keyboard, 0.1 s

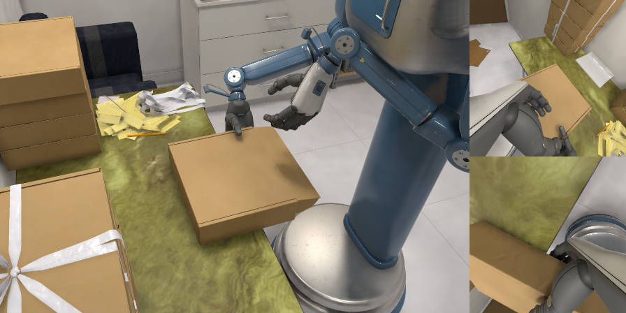R 44 976 1102, 13 -4 -99, 1 100 -4, 121, tips 21 -4 176, 30 137 178, 6 137 178, -18 138 173, -39 137 151. L 139 745 1044, -63 63 46, 8 -54 84, 65, tips 21 -23 176, 30 -109 178, 6 -109 178, -18 -110 173, -39 -113 155. Camera 1019, 2 68 73, 100 -3 0

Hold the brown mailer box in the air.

R> x13 thumb 0 4 0 index 0 -3 0 middle 0 -3 0 ring 0 -3 0 little 0 -3 1
